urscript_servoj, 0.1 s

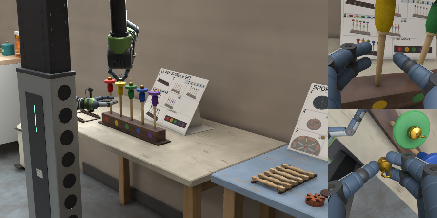R joints -41 2 106 37 -110 92, 338 69 288, 8 -4 -100, 78 -62 9, 7, tips 0 -12 144, 12 13 146, -12 11 146. L joints 40 -13 51 82 -97 -53, 367 164 151, 94 -34 0, -34 -94 0, 27, tips 0 23 146, 12 -22 146, -12 -22 147. Torso joints 837. Base. Camera -1139 -1610 740, 70 66 -26, 68 -73 0
servoj([-0.7143, 0.0360, 1.8552, 0.6418, -1.9178, 1.6010]) # right
rq_move(241) # right
set_thumb([0.000, -0.012, 0.144]) # right
set_index([0.012, 0.013, 0.146]) # right
set_middle([-0.012, 0.011, 0.146]) # right
servoj([0.7058, -0.2255, 0.8842, 1.4262, -1.6850, -0.9180]) # left
rq_move(199) # left
set_thumb([0.000, 0.023, 0.146]) # left
set_index([0.012, -0.022, 0.146]) # left
set_middle([-0.012, -0.022, 0.147]) # left
set_torso([0.837])
set_base([0.000, 0.000, 0.0000])

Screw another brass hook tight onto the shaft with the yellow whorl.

servoj([-0.7416, 0.2073, 1.6508, 0.6464, -1.9069, 1.5752]) # right
rq_move(255) # right
set_thumb([0.000, -0.004, 0.141]) # right
set_index([0.012, 0.004, 0.143]) # right
set_middle([-0.012, 0.004, 0.143]) # right
rq_move(200) # left
